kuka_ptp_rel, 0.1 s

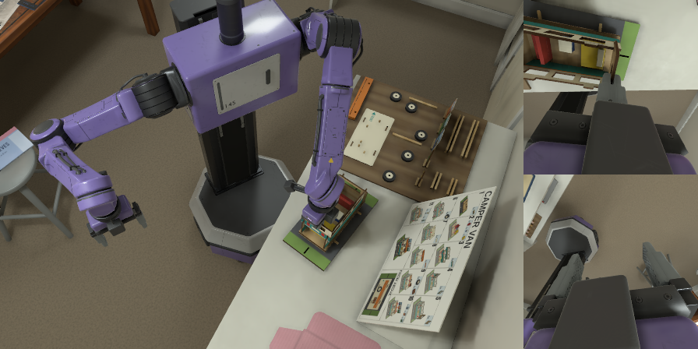R joints 135 109 67 124 -26 -152 82, 330 -460 230, 0 0 -100, 0 -100 0, 94. L joints 137 -13 27 83 5 -62 75, 516 5 153, 0 0 -100, 38 -92 0, 3. Torso joints 740. Base. Camera 900 -333 1298, -45 21 -87, 46 89 -3

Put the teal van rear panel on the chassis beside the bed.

R: PTP_REL {A1 0.04, A2 0.04, A3 -0.07, A4 0.06, A5 -0.09, A6 0.05, A7 -0.02}
L: PTP_REL {A1 -0.67, A2 0.51, A3 0.52, A4 0.02, A5 -1.41, A6 0.28, A7 0.74}
L: GRIP(0.0)
